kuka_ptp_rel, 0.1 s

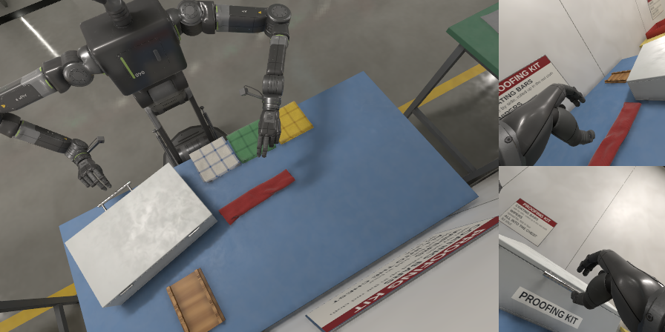R joints 15 93 -83 121 -93 -71 155, 327 -363 1002, 84 18 -51, 50 11 86, 40, tips 15 20 125, 24 74 126, 6 75 125, -10 40 66, -21 39 60. L joints 65 66 -69 106 80 -26 6, 537 221 1098, 34 -34 -88, -75 46 -47, 60, tips 15 -9 124, 24 -84 125, 6 -84 125, -10 -40 66, -22 -39 59. Torso joints 391. Base. Camera 935 14 2019, -36 13 -92, 48 87 -6

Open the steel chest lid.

R: GRIP(39.7)
L: GRIP(60.3)
